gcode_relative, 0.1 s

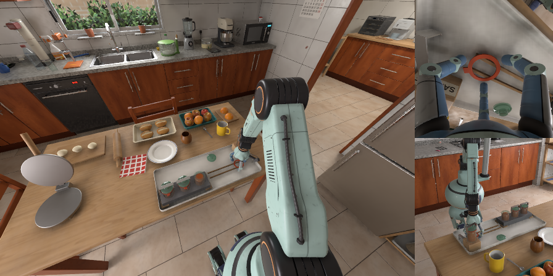R 405 -208 22, 1 0 -100, 3 100 0, 72, tips 0 -44 147, 38 22 147, -38 22 147. Base. Camera 46 176 763, 63 -29 -72, -42 -91 0

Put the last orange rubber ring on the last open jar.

G91 G1 X0.1 Y0.0 Z-0.8 A0.0 B0.0 C0.0 S72.3
